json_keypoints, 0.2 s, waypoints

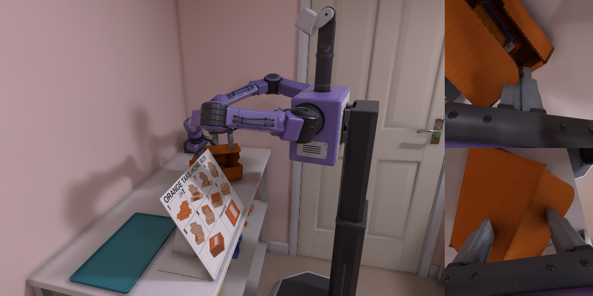R 505 -21 192, -10 2 -100, -99 13 10, 78. L 572 103 155, 16 -37 -92, 13 93 -35, 5. Base. Camera -133 1180 671, 45 -83 -34, -89 -46 -4
{"right": {"points": [516.1, -23.5, 311.0, 552.9, -27.4, 186.8, 456.2, -14.7, 196.4]}, "left": {"points": [552.9, 147.7, 264.6, 573.3, 114.8, 150.4, 569.9, 91.4, 159.3]}, "base": [0.0, 0.0, 0.000]}

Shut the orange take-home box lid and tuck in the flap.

{"right": {"points": [517.2, -21.4, 310.9, 554.5, -23.0, 185.5, 451.4, -11.7, 198.2]}, "left": {"points": [509.7, 139.2, 282.0, 542.0, 122.6, 167.2, 539.0, 103.2, 170.9]}, "base": [-0.1, 0.0, 0.001]}
